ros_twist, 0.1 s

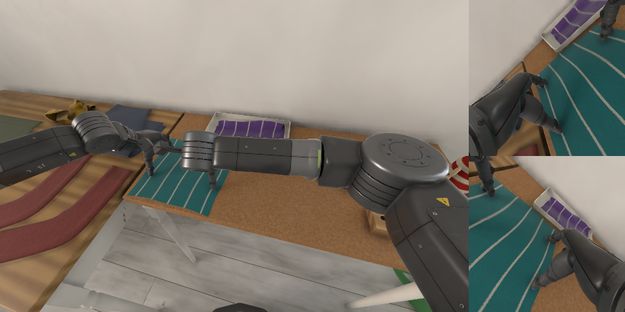R 509 150 14, 1 0 -100, 100 -2 1, 96, tips 15 -9 124, 24 101 126, 6 103 125, -10 40 66, -22 39 60. L 525 349 14, 1 1 -100, -99 14 -1, 96, tips 15 10 124, 24 -102 125, 7 -102 125, -10 -40 66, -21 -39 59. Base. Head 12 36. Camera 179 19 454, 66 16 -73, 20 -98 -4

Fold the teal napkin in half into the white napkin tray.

right_twist: {linear: {x: 0.000, y: 0.000, z: 0.000}, angular: {x: 0.00, y: 0.00, z: 0.00}}
right_gripper: {position: 0.096}
right_thumb: {thumb_x: 0.000, thumb_y: 0.000, thumb_z: 0.000}
right_index: {index_x: 0.000, index_y: 0.000, index_z: 0.000}
right_middle: {middle_x: 0.000, middle_y: 0.000, middle_z: 0.000}
right_ring: {ring_x: 0.000, ring_y: 0.000, ring_z: 0.000}
right_little: {little_x: 0.000, little_y: 0.000, little_z: 0.000}
left_twist: {linear: {x: 0.000, y: 0.000, z: 0.000}, angular: {x: 0.00, y: 0.00, z: 0.00}}
left_gripper: {position: 0.096}
left_thumb: {thumb_x: 0.000, thumb_y: 0.000, thumb_z: 0.000}
left_index: {index_x: 0.000, index_y: 0.000, index_z: 0.000}
left_middle: {middle_x: 0.000, middle_y: 0.000, middle_z: 0.000}
left_ring: {ring_x: 0.000, ring_y: 0.000, ring_z: 0.000}
left_little: {little_x: 0.000, little_y: 0.000, little_z: 0.000}
cmd_vel: {linear: {x: 0.000, y: 0.000}, angular: {z: 0.00}}
head: {pan: 0.00, tilt: 0.00}
